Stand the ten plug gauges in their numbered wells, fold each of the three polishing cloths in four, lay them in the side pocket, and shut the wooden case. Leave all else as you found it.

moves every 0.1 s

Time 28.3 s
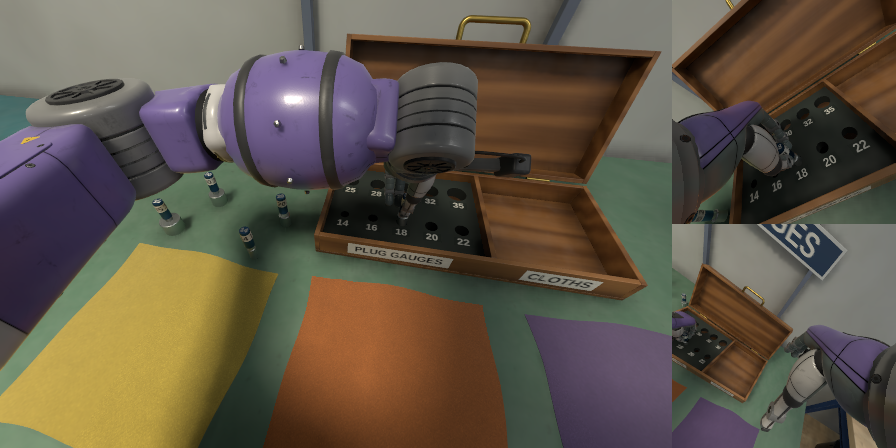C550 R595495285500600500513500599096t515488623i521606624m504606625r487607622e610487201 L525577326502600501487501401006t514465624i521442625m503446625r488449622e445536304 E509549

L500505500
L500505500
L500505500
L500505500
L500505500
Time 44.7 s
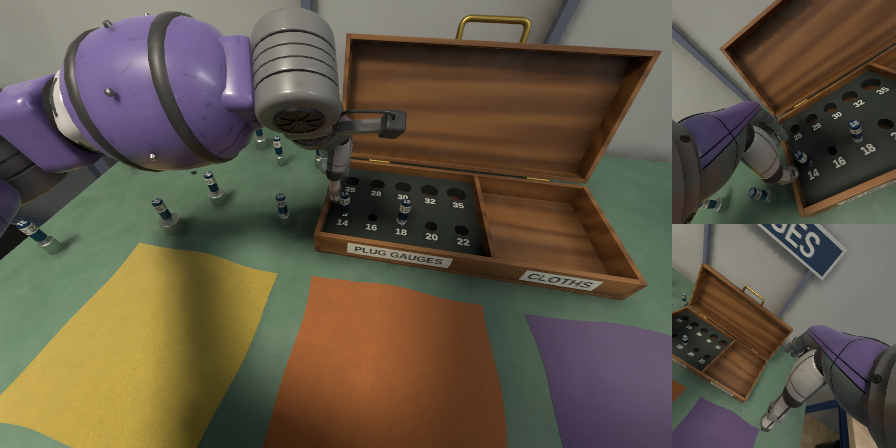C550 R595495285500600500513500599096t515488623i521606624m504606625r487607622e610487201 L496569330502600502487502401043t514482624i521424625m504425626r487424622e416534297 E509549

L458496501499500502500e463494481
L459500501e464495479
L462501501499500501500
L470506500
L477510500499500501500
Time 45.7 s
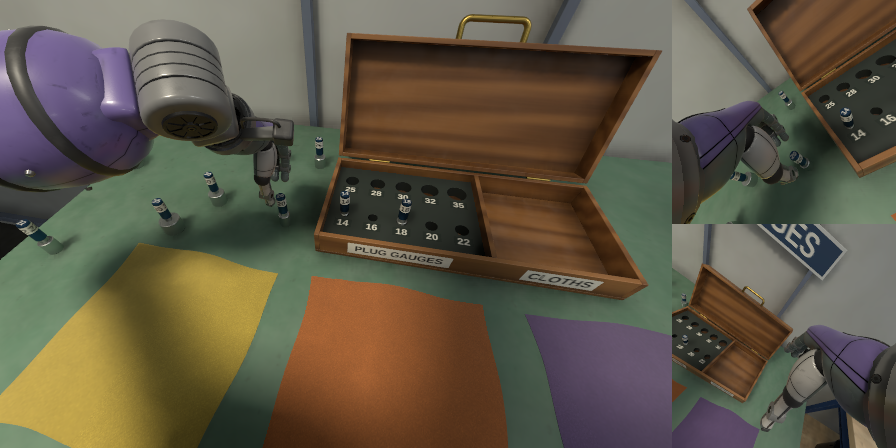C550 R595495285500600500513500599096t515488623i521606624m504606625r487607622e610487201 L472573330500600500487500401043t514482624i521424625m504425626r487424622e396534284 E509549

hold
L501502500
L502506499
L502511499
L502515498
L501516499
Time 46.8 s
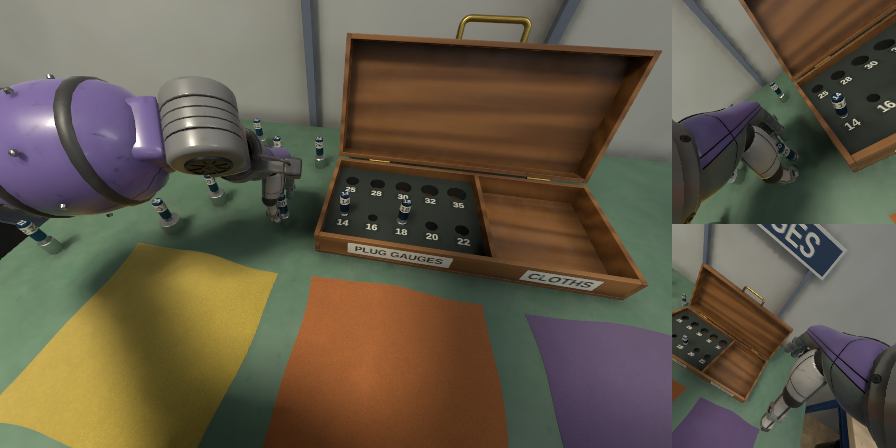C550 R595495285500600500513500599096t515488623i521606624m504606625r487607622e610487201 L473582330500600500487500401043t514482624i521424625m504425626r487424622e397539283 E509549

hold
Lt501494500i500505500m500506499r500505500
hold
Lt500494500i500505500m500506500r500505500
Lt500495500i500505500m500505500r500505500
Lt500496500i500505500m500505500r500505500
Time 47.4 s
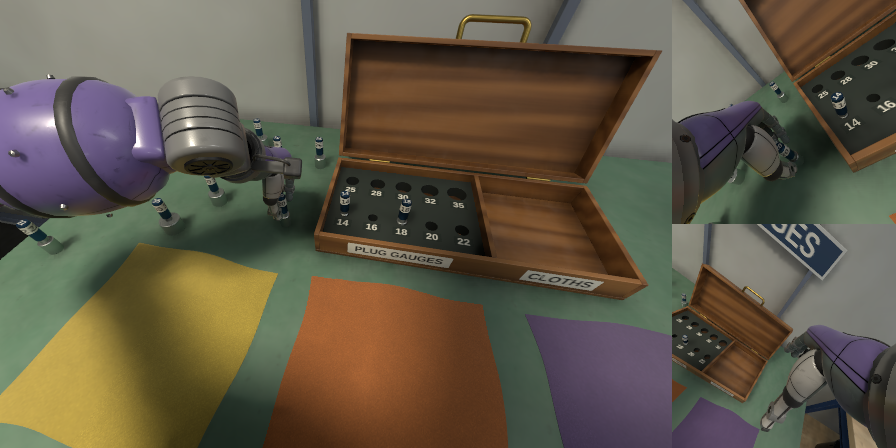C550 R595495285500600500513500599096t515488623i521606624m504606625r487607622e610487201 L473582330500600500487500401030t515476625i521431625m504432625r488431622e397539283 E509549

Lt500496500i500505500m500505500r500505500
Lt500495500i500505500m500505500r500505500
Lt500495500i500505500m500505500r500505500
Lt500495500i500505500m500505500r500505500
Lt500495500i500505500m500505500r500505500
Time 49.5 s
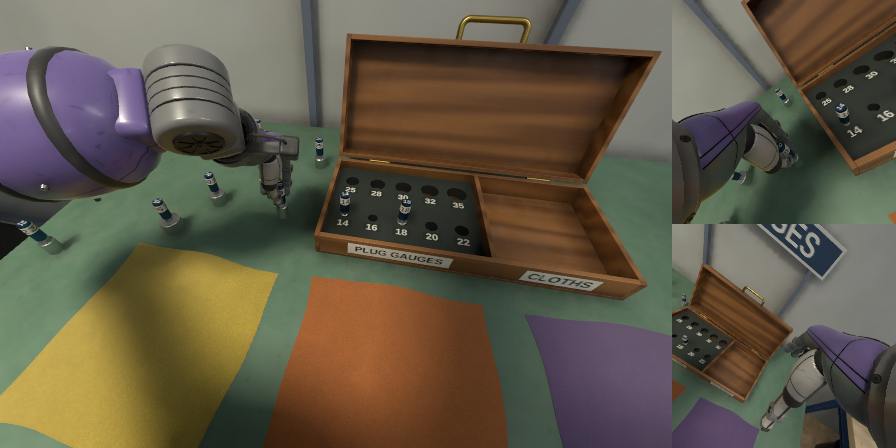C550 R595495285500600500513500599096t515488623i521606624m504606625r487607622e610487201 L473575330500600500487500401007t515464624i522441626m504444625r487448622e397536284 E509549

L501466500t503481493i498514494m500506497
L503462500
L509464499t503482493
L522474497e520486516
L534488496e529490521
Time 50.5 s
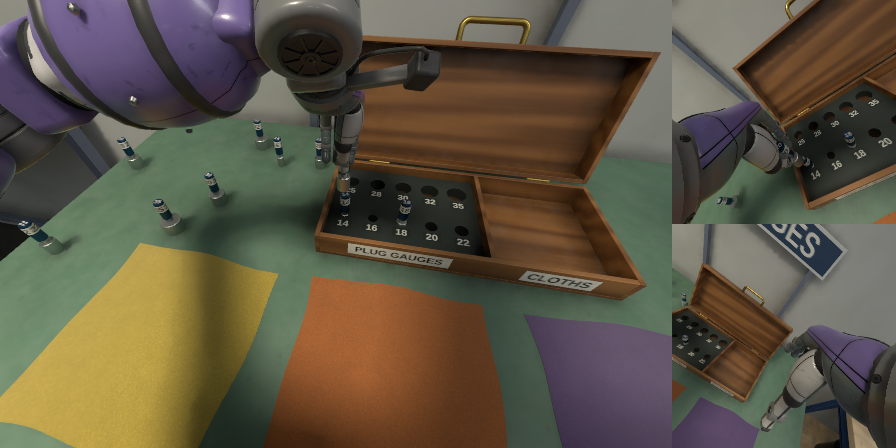C550 R595496285500600500513500599096t515488623i521606624m504606625r487607622e610488201 L502558327500600501487501401006t515464624i521440626m503444625r487448622e422526300 E509549

L542500494
L541501494
L541499495
L541499495501500499500e541494504
L542500495
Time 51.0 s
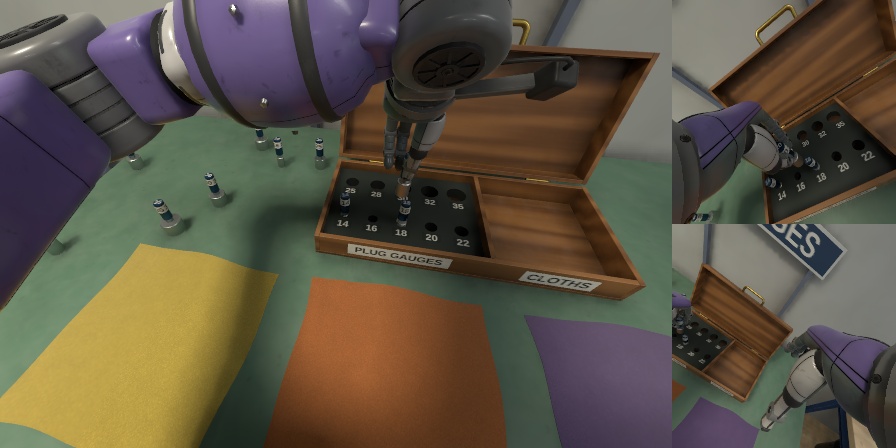C550 R595496285500600500514500599096t515488623i521606624m504606625r487607622e611488201 L524558325501600502486502401006t515464624i521440626m503444625r487448622e443525304 E509549

L540503495
L537508495
L526518497
L513527499
L504528499e503513500
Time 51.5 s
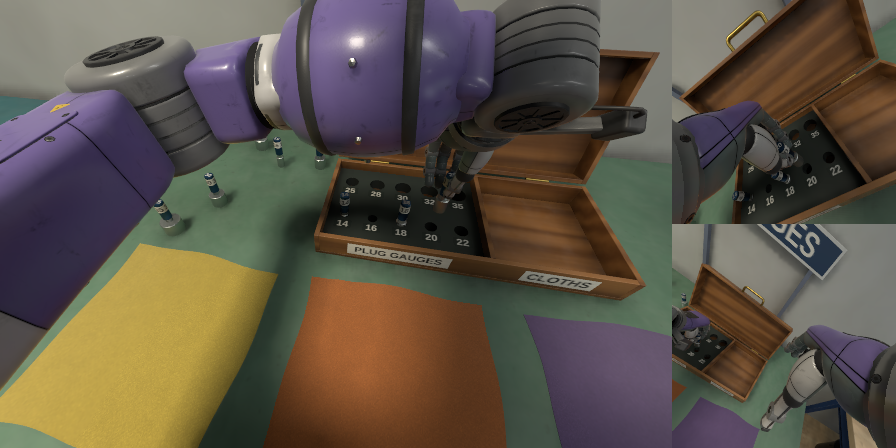C550 R595496285500600500513500599096t515488623i521606624m504606625r487607622e610488201 L538567323501600502486502401006t515464624i521440626m503444625r487448622e458528304 E509549

L500524499e500510500
L500515500
L500510500
hold
hold
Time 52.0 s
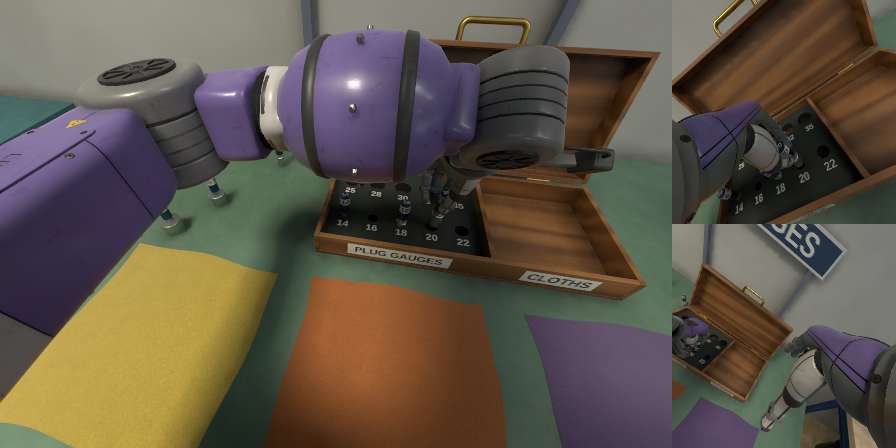C550 R595495285500600500513500599096t515488623i521606624m504606625r487607622e610488201 L538573323501600502486502401006t515464624i521440626m503444625r487448622e458532304 E509549

L500500500
L500500500
hold
L498501500
L497502500
L498503500
L500503500
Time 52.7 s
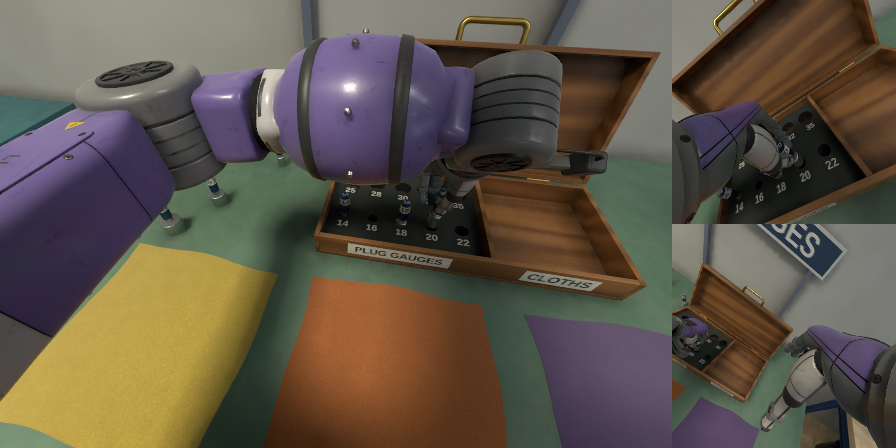C550 R595495285500600500513500599096t515488623i521606624m504606625r487607622e611488201 L537574323501600502486502401006t515464624i521440626m503444625r487448622e457532304 E509549

L500504500i499516494m501505498
L500505500
L500505500
L500505500
L500505500
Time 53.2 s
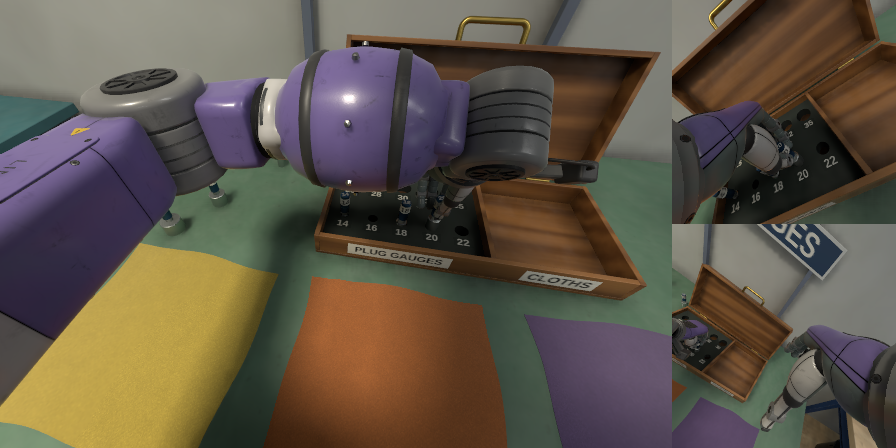C550 R595495285500600500513500599096t515488623i521606624m504606625r487607622e611488201 L537576323501600502486502401006t515464624i523441626m504444625r487448622e457534304 E509549

L500505500
L500505500
L500505500
L500505500
L500505500
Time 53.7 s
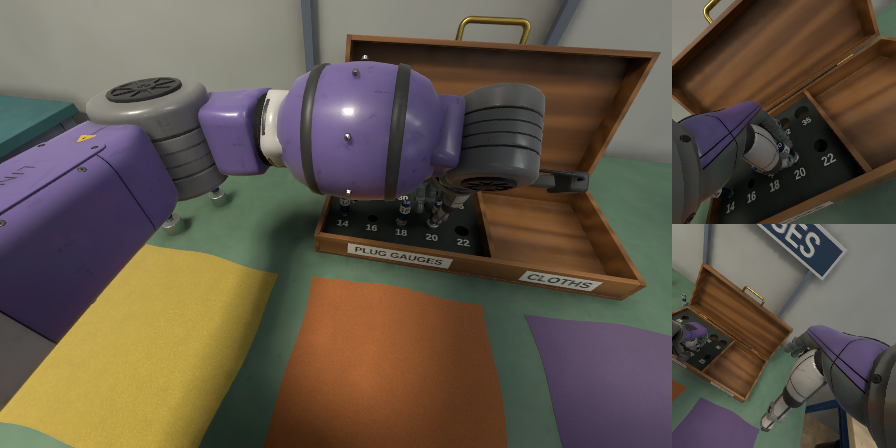C550 R595495285500600500513500599096t515488623i521606624m504606625r487607622e610488201 L537580323501600502486502401006t515464624i523441626m504444625r487448622e457536304 E509549

L500505500
L500505500
L500504500
L500500500
hold
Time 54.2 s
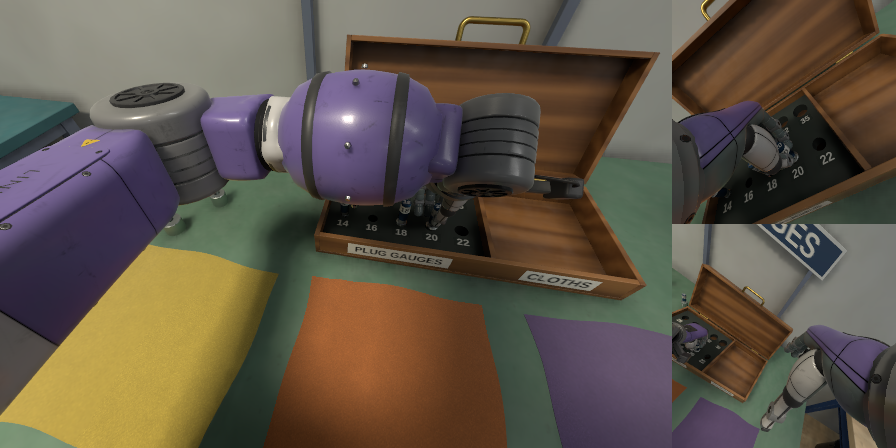C550 R595495285500600500513500599096t515488623i521606624m504606625r487607622e611488201 L537581323501600502486502401006t515464624i523441626m504444625r487448622e457537304 E509549

Lt504482494
hold
L500500500
hold
Lt503486495i498511496m500504498
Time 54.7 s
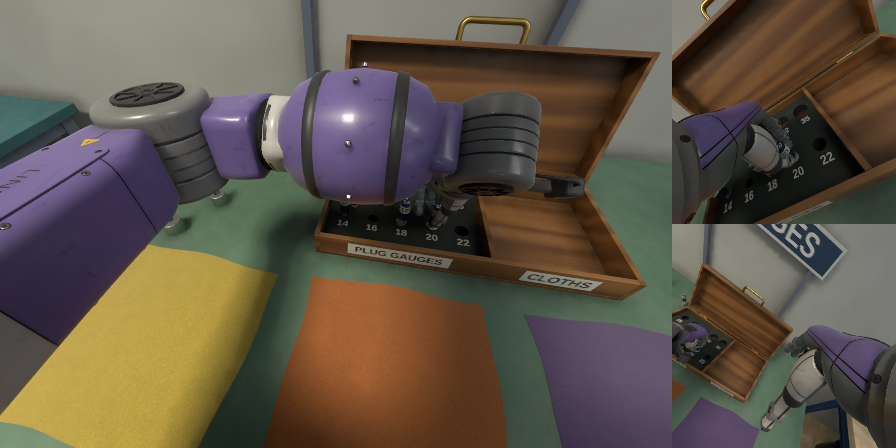C550 R595495285500600500513500599096t515488623i521606624m504606625r487607622e610488201 L537581323501600502486502401006t515464624i523441626m504445625r487448622e457537304 E509549

Lt501495499i499504499m500501500
Lt500501500i500499500m500499500r500499500
Lt500501500m500498500r500498500
Lt500502500i500498500m500498500r500497500
Lt500502500i500498500m500497500r500497500
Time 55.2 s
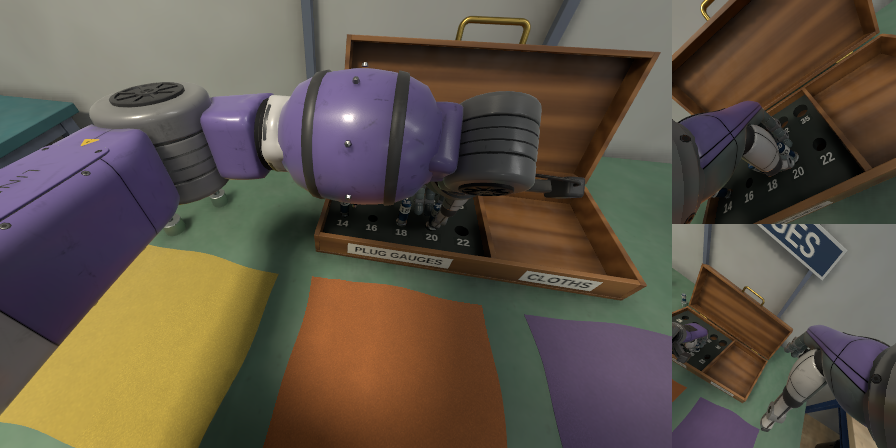C550 R595495285500600500513500599096t515488623i521606624m504606625r487607622e610488201 L537581323501600502486502401012t515467625i522439626m504442625r487446622e457537304 E509549

Lt500505500i500495500m500493500r500493500
Lt500510500i500490500m500488500r500484500
Lt500514500i499487500m500487500r500480500
Li499491499m500489500
Lr500493500
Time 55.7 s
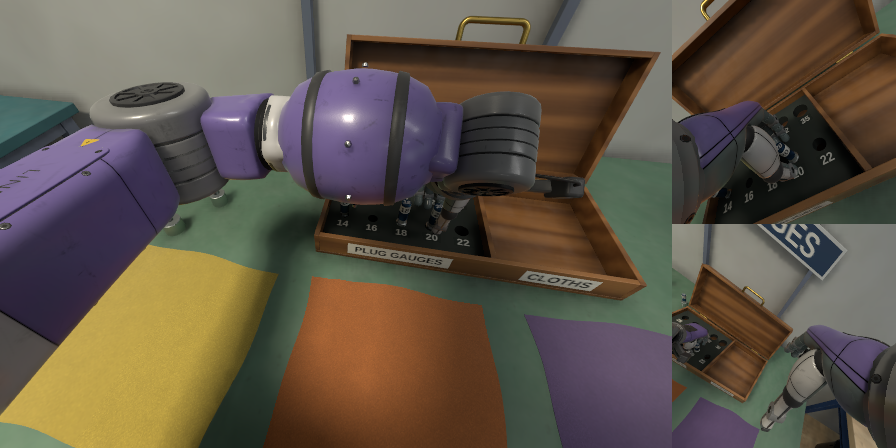C550 R595495285500600500513500599096t515488623i521606624m504606625r487607622e610488201 L537581323501600502486502401040t515481625i522425625m504426625r487425622e457537304 E509549

Lt500502500
hold
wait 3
L500496500
L500490500
L500482500
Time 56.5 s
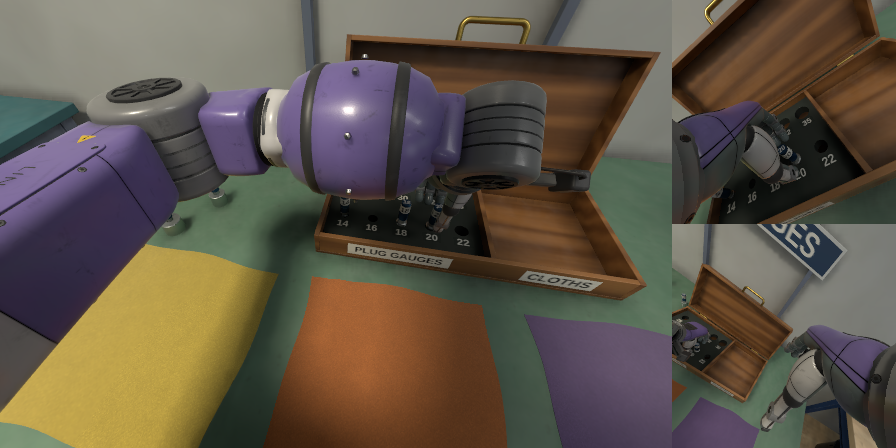C550 R595495285500600500513500599096t515488623i521606624m504606625r487607622e610488201 L537578323501600502486502401042t515482625i522425625m504425625r487424622e457536304 E509549

L499477500
L492474504
L484474509
L474484515e475490502
L466493521e466495501
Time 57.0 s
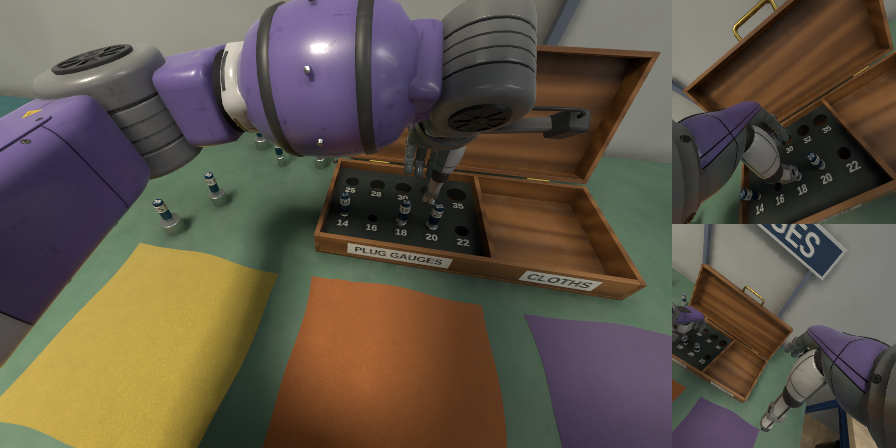C550 R595495285500600500513500599096t515488623i521606624m504606625r487607622e610488201 L529567328501600502486503401042t515482625i522425625m504425625r487424622e451530305 E509549

L462499523e462500499
L463500522e463501497
L462501522e465501496
L463501521e468502495
L463500521500499501500e468501493
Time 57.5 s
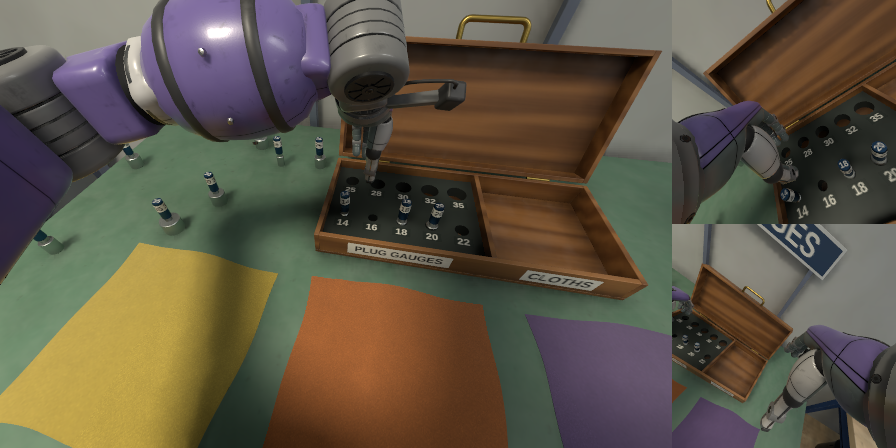C550 R595495285500600500514500599096t515488623i521606624m504606625r487607622e610487201 L509566339501600502486502401042t515482625i522425625m504425625r487424622e432530302 E509549

L463499522e468500491
L462500523
L463501522499500500500
L465500523
L467500527
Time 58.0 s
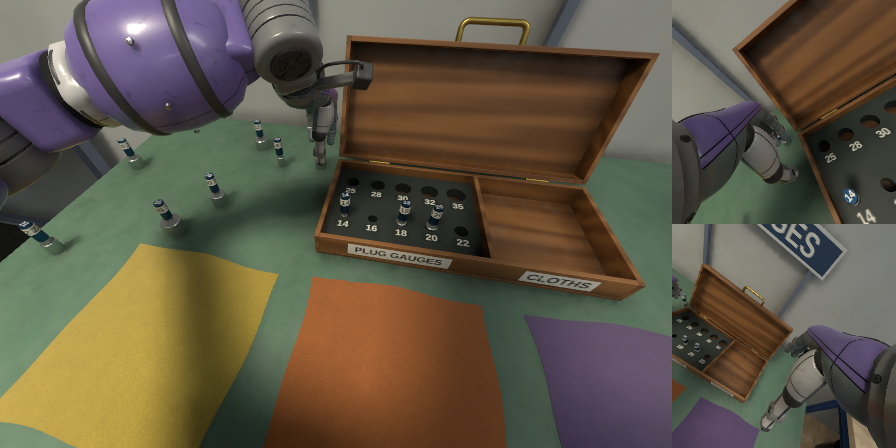C550 R595496285500600500513500599096t515488623i521606624m504606625r487607622e611488201 L491567350501600501486501401042t515482625i522425625m504425625r487424622e417531298 E509549

L479500534
L493500539e510496505
L502501539500500501500
L505502536
L505508528
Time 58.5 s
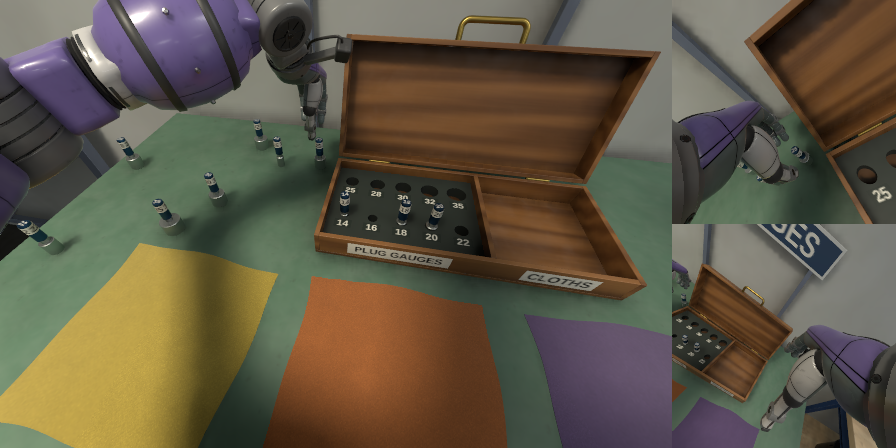C550 R595495285500600500514500599096t515488623i521606624m504606625r487607622e610487201 L486567371500600500487500401042t515482625i522425625m504425625r487424622e422530300 E509549

L504514518500499500500
L503514509
L502510503
L500506500
L500502500
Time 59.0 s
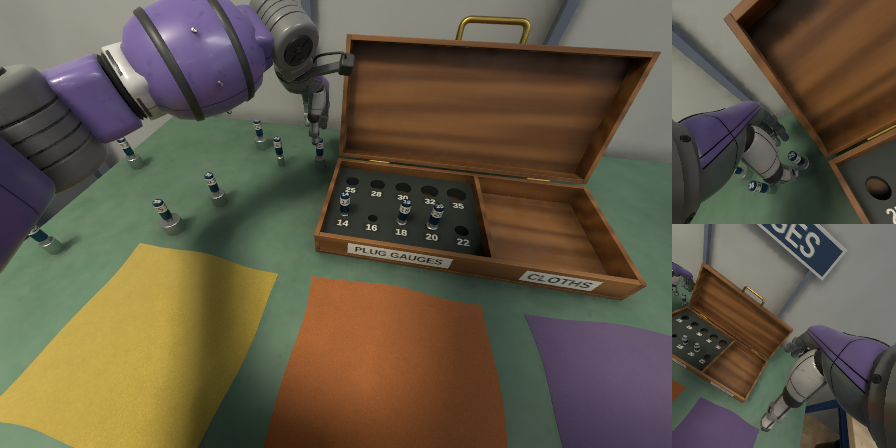C550 R595495285500600500513500599096t515488623i521606624m504606625r487607622e610488201 L486573374500600500487500401042t515482625i522425625m504425625r487424622e426533301 E509549

hold
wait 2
L500503500
L501506500
L501511501
L501515501
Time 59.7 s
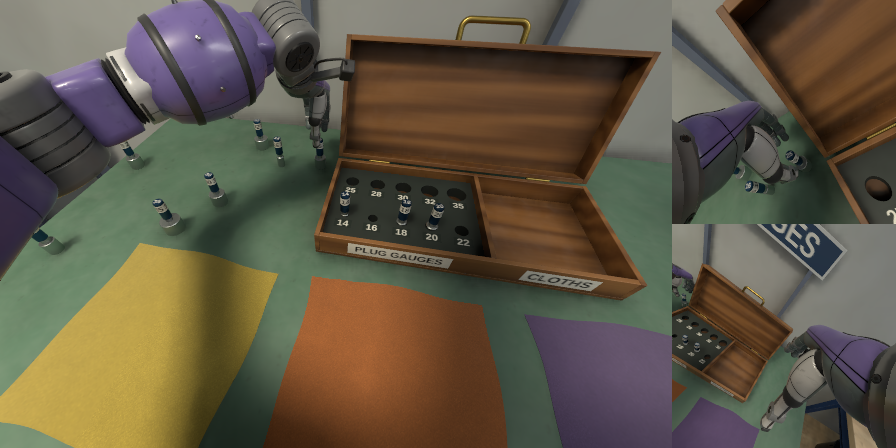C550 R595495285500600500513500599096t515488623i521606624m504606625r487607622e610488201 L487575374500600500487500401042t515482625i522425625m504425625r487424622e426534301 E509549

L500517500
L500515500
L500511500
L500508500
hold
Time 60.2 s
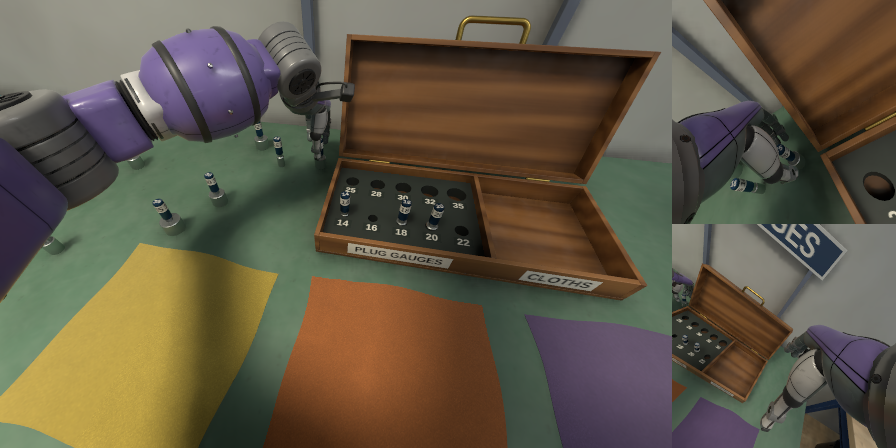C550 R595495285500600500513500599096t515488623i521606624m504606625r487607622e610488201 L487582374500600500487500401042t515482625i522425625m504425625r487424622e426538300 E509549

L500501500
Lt500496499i499502500m500503500r500503500
Lt500493499i499504500m500505500r500505500
Lt500494500r500505500
Li500504500m500505500r500505500
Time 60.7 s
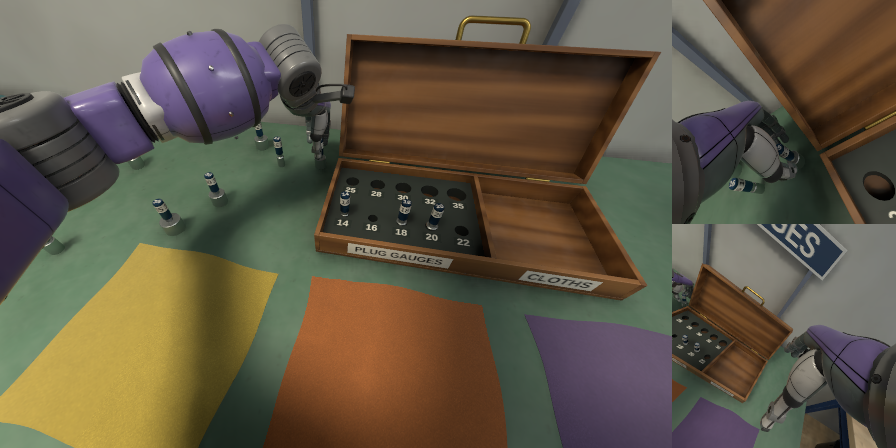C550 R595495285500600500513500599096t515488623i521606624m504606625r487607622e610488201 L487583374500600500487500401033t515476624i521428625m504429625r487429622e426538300 E509549

Lt500497500i500504500m500505500r500505500
Lt500496500m500505500r500505500
Lt500496500i500504500m500505500r500505500
Lt500496500i500503500m500505500r500505500
Lt500496500i500504500m500505500r500505500
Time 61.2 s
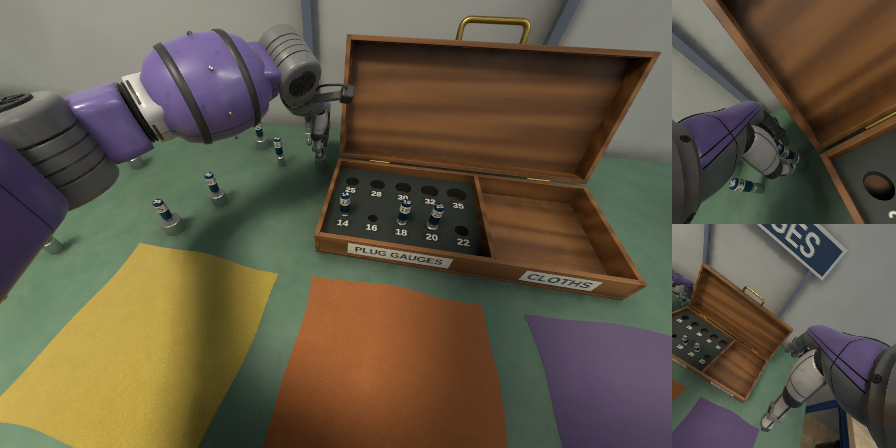C550 R595495285500600500513500599096t515488623i521606624m504606625r487607622e610488201 L487583374500600500487500401023t515472624i521433625m504436625r487436622e426538300 E509549

Lt500496500i500504500m500505500r500506500
Lt500496500m500505500r500506500
Lt500496500i500504500m500505500r500506500
Lt500496500i500504500m500505500r500506500
Lt500501500i500504500m500501500r500506500
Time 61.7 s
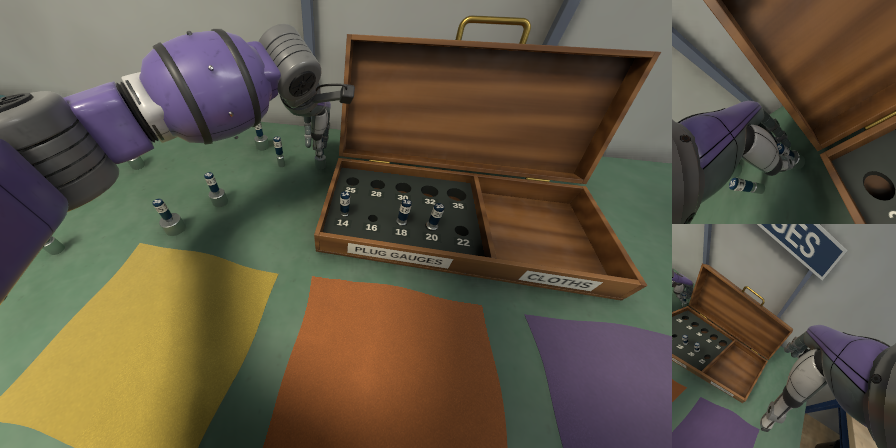C550 R595495285500600500513500599096t515488623i521606624m504606625r487607622e610488201 L487583374500600500487500401011t516467625i521439625m504443626r487445622e426538300 E509549

Li500504500
Lt500494498i500501499m501503498r500500499
Lt501485496i500504498m501505498
Lt501483495i500505498
Li500506498m500505498
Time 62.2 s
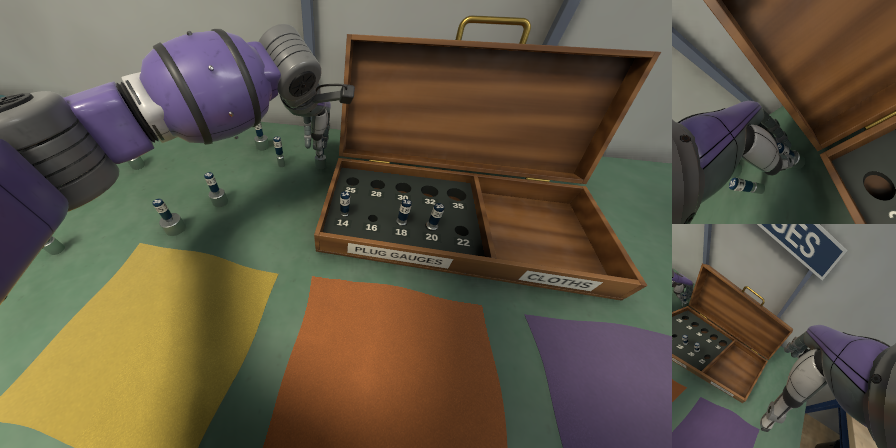C550 R595495285500600500513500599096t515488623i521606624m504606625r487607622e610488201 L487583374500600500487500401008t516465624i521440625m504444626r487448621e426538300 E509549

Lt500487496i500507498m500506498
Lt500488496
Li499508497
hold
hold
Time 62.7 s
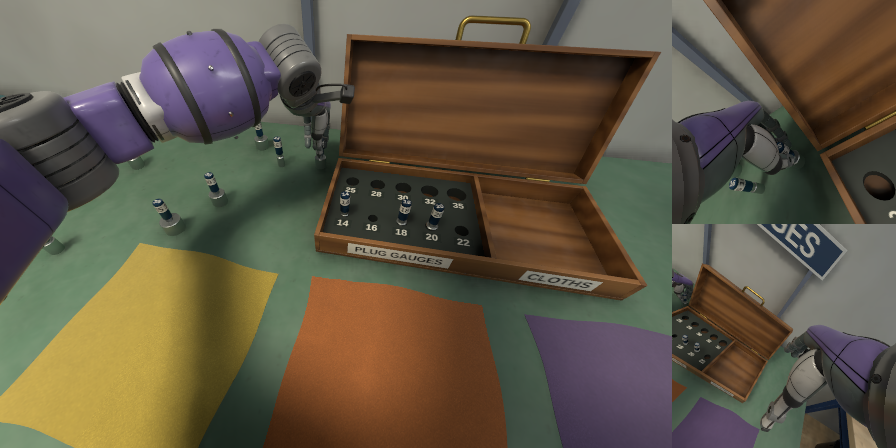C550 R595495285500600500513500599096t515488623i521606624m504606625r487607622e610488201 L487583374500600500487500401007t516464624i521440625m504445626r487447621e426538300 E509549

L500497500
L500492500
L500485500e500491501
L500480500e500488501
L500474500t500487495m501505497e500486501
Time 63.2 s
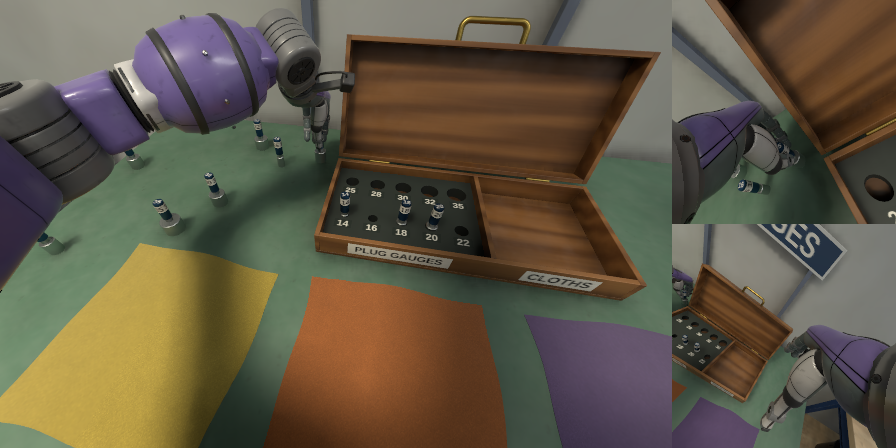C550 R595495285500600500513500599096t515488623i521606624m504606625r487607622e611488201 L487578374500600500487500401007t516464624i521440625m504444626r487447621e426535301 E509549

L500471499t500485495i499510497m501506497e500485501
L500471491t500483494
L500474482t501482494i499511496m500507497
L500484473501501500500
L501494468501501499500i500512496
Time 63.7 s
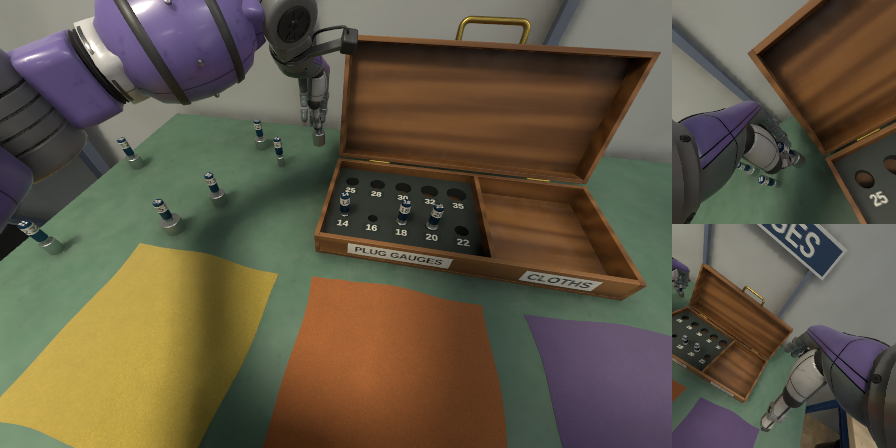C550 R595495285500600500513500599096t515488623i521606624m504606625r487607622e610488201 L487564367500600501487501401007t516464624i521440625m504445626r487447621e422529300 E509549

L508499468
L517501472500500500500
L527501479501500500500e511498504
L531502486e520497507
L530506490e519501506
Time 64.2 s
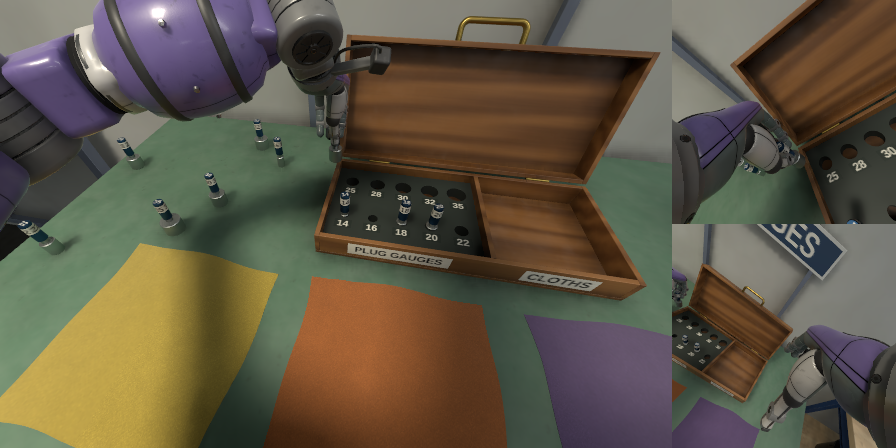C550 R595495285500600500513500599096t515488623i521606624m504606625r487607622e610488201 L497564355501600503487504401006t516463624i522440625m503445626r487447621e424529300 E509549

L524513492
L514517496500500499500
L506517499
L501514500
L500509499
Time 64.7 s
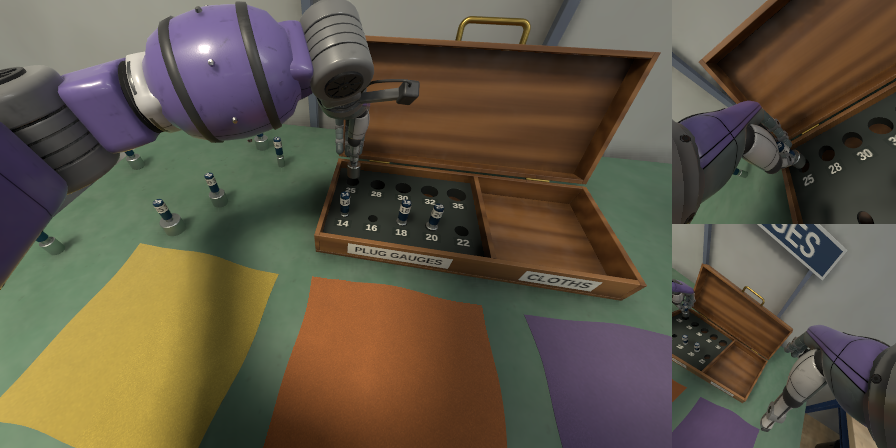C550 R595496285500600500513500599096t515488623i521606624m504606625r487607622e611488201 L504572353502600503487503401006t516463624i522440625m503445626r487447621e429533302 E509549

hold
L500501500t500484494
hold
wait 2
L500501499
L499502499
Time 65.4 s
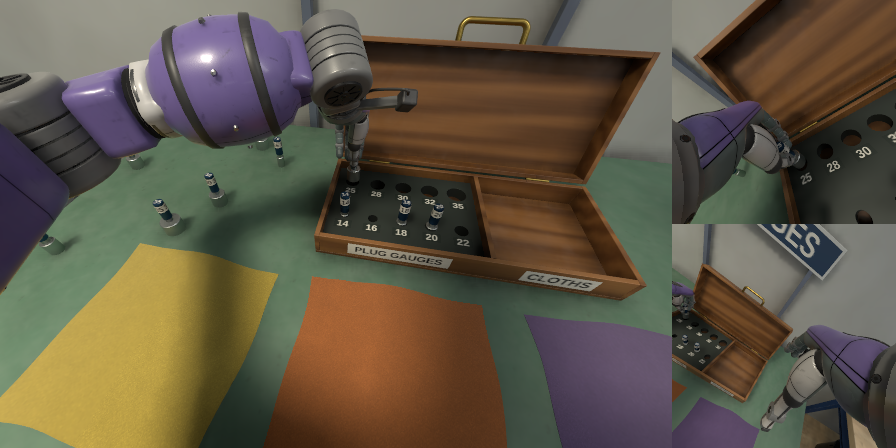C550 R595496285500600500513500599096t515488623i521606624m504606625r487607622e611488201 L504574352502600503487504401006t516463624i522440625m503445626r487447621e428534301 E509549

L499503499
L499503500
L500504500
L500504500
L500505500
